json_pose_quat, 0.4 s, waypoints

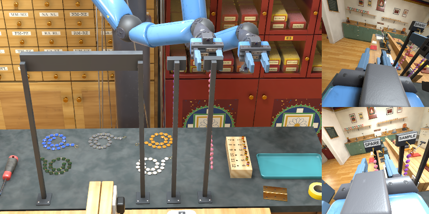R 688 203 451, 100 -6 0, -6 -100 0, 50. L 620 367 398, 100 -5 0, -5 -100 0, 34. Base. Camera 1995 -48 1213, -82 7 -57, 8 100 1
{"right": {"position": [0.688, 0.203, 0.451], "rotation": [0.020, 0.707, -0.019, 0.707], "gripper": 0.050}, "left": {"position": [0.620, 0.367, 0.398], "rotation": [0.019, 0.707, -0.019, 0.707], "gripper": 0.034}, "base": [0.000, 0.000, 0.000]}

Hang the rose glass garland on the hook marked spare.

{"right": {"position": [0.645, 0.205, 0.421], "rotation": [0.020, 0.706, -0.019, 0.707], "gripper": 0.094}}
